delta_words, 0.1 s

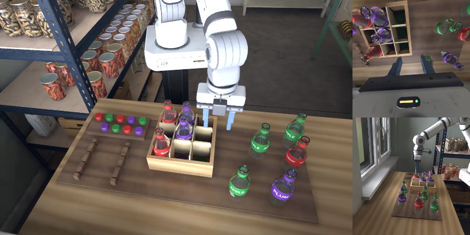R 86 478 422, 0 100 1, 98 0 -19, 50. Camera 702, -4 73 69, 100 5 0

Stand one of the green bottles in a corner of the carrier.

R right 27 down 7 near 46 tipaway 0
